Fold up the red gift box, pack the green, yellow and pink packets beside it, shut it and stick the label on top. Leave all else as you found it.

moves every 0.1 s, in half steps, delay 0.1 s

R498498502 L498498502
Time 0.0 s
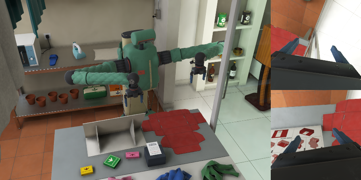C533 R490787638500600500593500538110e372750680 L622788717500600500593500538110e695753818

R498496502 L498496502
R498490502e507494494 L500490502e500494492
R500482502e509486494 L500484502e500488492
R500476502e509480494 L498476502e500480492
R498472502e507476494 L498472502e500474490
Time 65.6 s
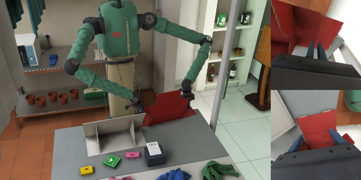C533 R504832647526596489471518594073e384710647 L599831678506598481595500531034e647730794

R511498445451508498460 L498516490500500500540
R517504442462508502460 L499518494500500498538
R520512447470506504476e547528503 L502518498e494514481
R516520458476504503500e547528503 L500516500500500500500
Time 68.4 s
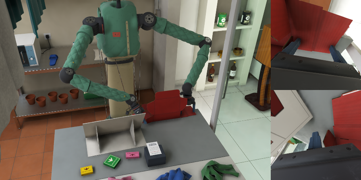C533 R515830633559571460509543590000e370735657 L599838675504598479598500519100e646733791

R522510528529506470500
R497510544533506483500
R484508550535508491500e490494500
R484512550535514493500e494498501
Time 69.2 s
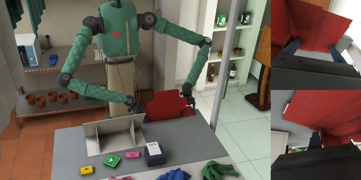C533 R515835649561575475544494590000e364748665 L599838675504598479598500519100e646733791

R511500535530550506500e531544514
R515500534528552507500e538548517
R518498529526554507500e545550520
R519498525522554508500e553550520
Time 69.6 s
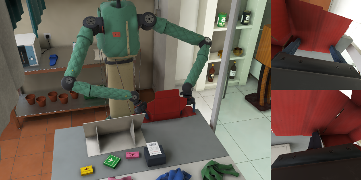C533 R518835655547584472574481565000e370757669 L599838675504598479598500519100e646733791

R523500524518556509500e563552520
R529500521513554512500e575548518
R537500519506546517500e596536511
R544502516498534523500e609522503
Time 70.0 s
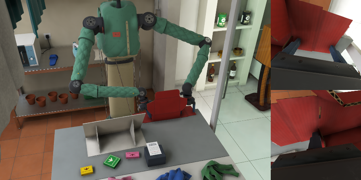C533 R524836660527590466594483530000e385767672 L599838675504598479598500519100e646733791

R550502506493520526500
R550504496493510524500
R545502483495504515500
R532502477
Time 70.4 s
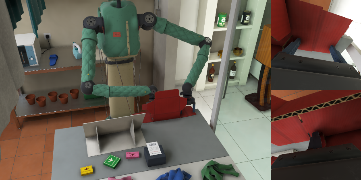C533 R535837659509592461598499520000e405768672 L599838675504598479598500519100e646733791

R517500484
hold
hold
R496496503
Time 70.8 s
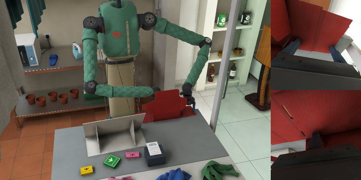C533 R537837657509592461598500521000e408768672 L599838675504598479598500519100e646733791

R482498514e489498498
R464498526501498494500
R447498523502496481500
R434498515507494472500
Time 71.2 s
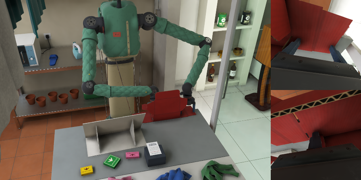C533 R531837661514591461597494522000e398769672 L599838675504598479598500519100e646733791

R427492502509494474500e387498508
R426484497513496485500e404482501
R421472512525498503500e429470490
R414466540534498516500e446466486
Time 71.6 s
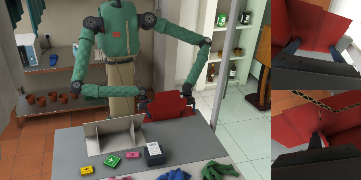C533 R515834662525593472595481523000e377766673 L599838675504598479598500519100e646733791

R414474560529498514500e442478497
R415488572520498506500e433492513
R423498583513498502500e433504524
R435498580510498500500e444506526
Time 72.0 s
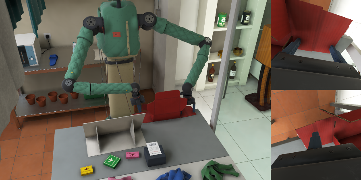C533 R498831676520597487596483522000e362764675 L599838675504598479598500519100e646733791

R462498553
hold
hold
hold
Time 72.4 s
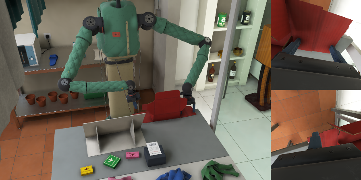C533 R494831683520597490596483522000e358764678 L599838675504598479598500519100e646733791

hold
hold
R501498547504500499500
R512498589506500501500e523528514
R538500596e553536510
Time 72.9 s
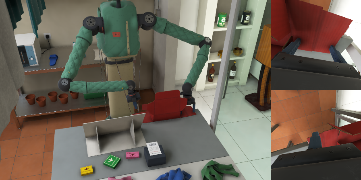C533 R494831689520598492596482521000e360767679 L599838675504598479598500519100e646733791

R565498569e578534501
R580498533502500500500e589528494
R576498495e579514488
R551498467e550498486
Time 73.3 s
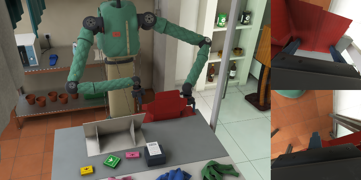C533 R508831700519598493596483521000e376773679 L599838675504598479598500519100e646733791

R517498454
R488500451502500500500
R473506456504500501500
R477514458506500501500
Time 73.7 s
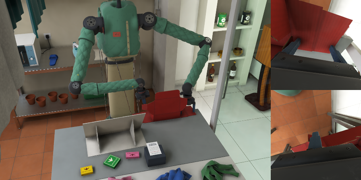C533 R511832691519598495596483521000e375770677 L599838675504598479598500519100e646733791

R489520453511498502500
R502516451513498502500
R515506452510498498500e515486485
R523500454507500494500
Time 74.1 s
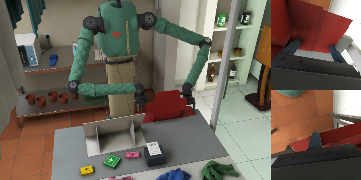C533 R510835681518598502596482521000e375768675 L599838675504598479598500519100e646733791

R531498459505500493500
R539498470
R547498480504500497500
R552500494511500502500
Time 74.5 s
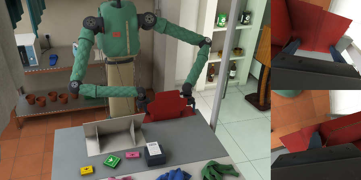C533 R517836673521598506595478520000e382768674 L599838675504598479598500520100e646733791

R552502504516498507500
R550504516520496516500
R544504528521496522500e596496491
R533504534513498522500e582494494
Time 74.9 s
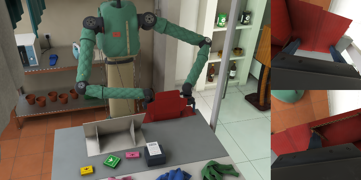C533 R528837675513597519597483520000e398769672 L599838675504598479598500520100e646733791

R521502534503498516500
R509500525500500508500
R500498512499500504500
hold
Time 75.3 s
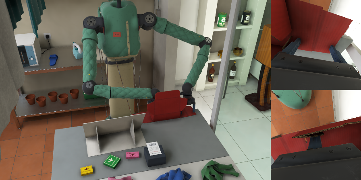C533 R532837680503598522598493520000e405768672 L599838675504598479598500520100e646733791

R495498497500500498500
R488498482500500490500
R477498466496502482500
R459498459485504476500
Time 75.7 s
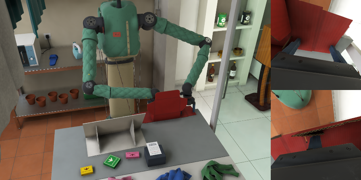C533 R531837678507597521597489520000e400769672 L599838675504598479598500520100e646733791

R445496462476504474500 L499512504
R434488477478502482500 L504486509500500502500
R422480489486502493500e420482500 L514458520501500506500
R409464496496500501500e421468493 L545456542500500520500
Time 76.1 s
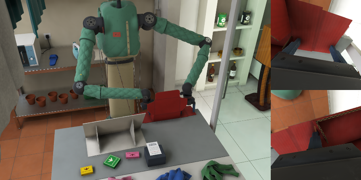C533 R519836671521597507595478520000e380767673 L599836676503598480598501520100e648730794

R394454493501500504500e413464495 L575476569500502533500
R382470493499500496500e389472514 L592494583500504541500
R378490494497500484500e367480537 L592496583500504541500
R378506492495502476500e358484555 L585498577499504537500
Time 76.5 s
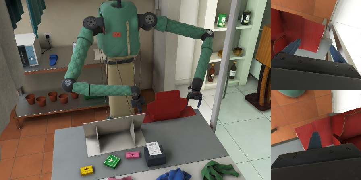C533 R497830669523597506595476520000e355761677 L615832690479596481595524518100e652714809

R376514490493502475500e356480564 L577498568501504535500
R390514492491502475500e374476564 L544498538500502520500
R407510492492502479500e397474557 L515498513500500508500
R440506498495500487500
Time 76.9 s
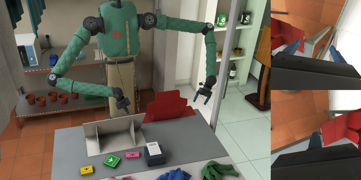C533 R472832668540592500590461521000e326755691 L629832701461590481589542516100e653708815

R480502500499500494500
hold
hold
hold
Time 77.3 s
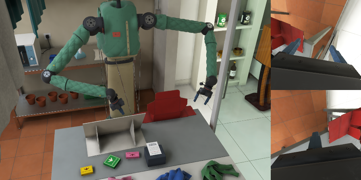C533 R468833667544590499588457521000e323755692 L629833701461590481589543517100e653709815

hold
R496498503 L496494503
R496498503 L496494503
hold
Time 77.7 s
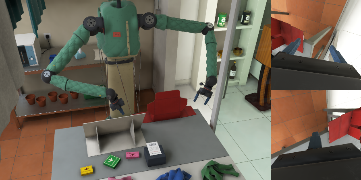C533 R468833667544590499588458521000e323754693 L628832701461590481589542516100e653708815

L498496500
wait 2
R509518502500500500540 L488518500500500500460
R519540502500500500540 L477540498500500500460
R525556503500498500540 L471554498500500500460
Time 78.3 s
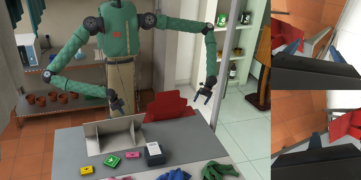C533 R469835667544590499588458521004e326757692 L627835701460590481589543516100e653712813

R527558505500498500540 L471556496500498498460
R530550506 L464548495500498498480
R532530508e541524490 L462528495
R526496507 L467494497
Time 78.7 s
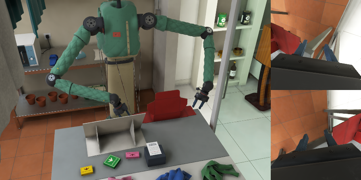C533 R476847668543590500588458522055e333764692 L621846700461590481589542517055e651719810

R519462504 L477462496
R515440505 L481440498
R520432506 L475432497
R526428509 L466428495
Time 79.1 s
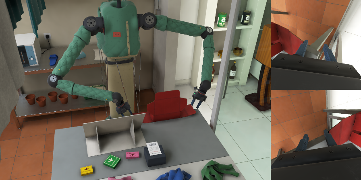C533 R480839669543590499588458521054e334762690 L616839699462590481589542517054e652714812

R535426509e528488468 L462426491
R541430510e540488463 L455430491
R549432512498500502500 L451432489502500498500
R554436514497500507500 L445436489503500493500
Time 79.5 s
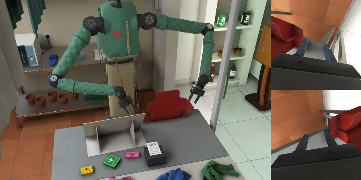C533 R487825670543590499588458522054e340760684 L609824697462590481589542517054e653708814

R554442516498500511500 L441444489502500489500
R552456514498500511500 L445456491502500489500
R541468512498500509500 L454470493503500493500
R498500502500500502500 L496500501
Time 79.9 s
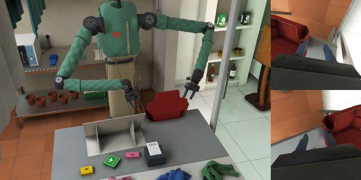C533 R499814673537593497591464522054e353760677 L598814695468593482592535518054e653708812

R453530491501500496500 L541530512499500504500
R430556488501500494500e435498531 L563554518497500507500
R427568484500498492500e436498535 L566566515495500507500
R437570470494500489500e442502538 L567570501489500506500
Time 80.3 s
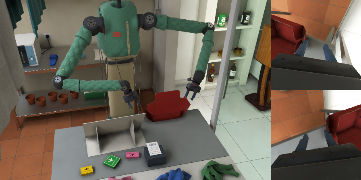C533 R490822671539592498590462522054e341760683 L606822697465592482591538518054e653709814

R448560453485504489500 L567560478482498504500
R465532429473506489500 L560532451471494498500
R484502420465508489500 L548500433464490493500e497516486
R493490444474506493500 L527488454474494493500
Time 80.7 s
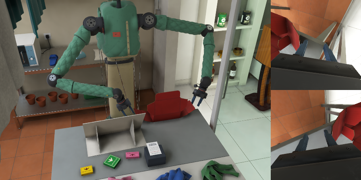C533 R481832659546587485587458525055e333761690 L620832690464587467590542514055e652713812

R496494480 L508490480
hold
L498496500498498500500
hold
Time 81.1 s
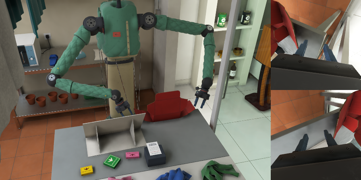C533 R480832654547585477587459527055e332761691 L622831685467585459590541512055e652713812

hold
hold
hold
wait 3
R517494503 L482494491502502500500
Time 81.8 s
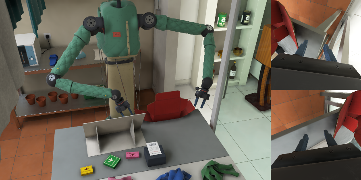C533 R480832654547585477587459527055e332761691 L622831685467585459590541512055e652713812

R537488503502500500500 L463488481504502501500
R551468500506500501500 L452470473504502501500
R553450498507500503500e554494456 L452452473506502501500
R555446497506498501500e556490456 L447446472506502501500
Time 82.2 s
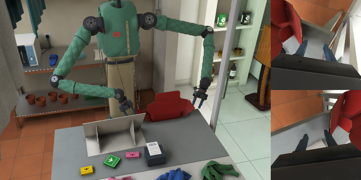C533 R490826654547586480587459525054e340762685 L614827681466586462590542513054e652714809

R553452498506498501500e557494460 L447450472506502501500
R550462496e556498466 L450458473504502501500
R553468498504500499500 L450464473502502502500
R553472500501500496500 L448470476499500504500
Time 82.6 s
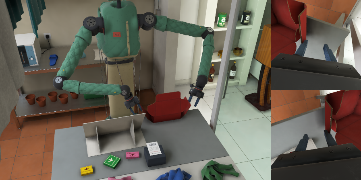C533 R501818653547587483587458525054e351761679 L604818674464587466590542513054e652716805

R556476503496500493500 L445476480495500505500
R557482509494500491500 L442480483491500506500
R559486509494500491500 L439484482491500506500
R558492507494500491500e554518493 L439492482493498506500
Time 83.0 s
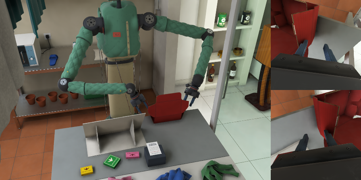C533 R514814654551584481585454526054e360765678 L592814670461584461588546511054e651719802

R558498507494502493500e556518495 L439498482493498504500
R556508507493502493500e557524501 L440508484490500502500
R553518510491502496500e555530507 L444516485490498500500
R541526512485504499500e551532512 L451526491487496496500
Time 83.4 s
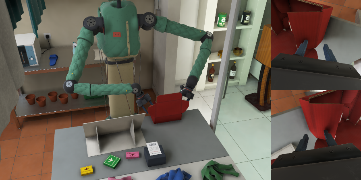C533 R526817654554580476583452527054e370770678 L580816666460580456587548509054e649725798

R529530514482506504500 L463532497485494489500
R515536515478508511500 L475536507486492480500
R507536513475510519500 L484534509486490472500
R502534510472512524500 L491534508485488466500
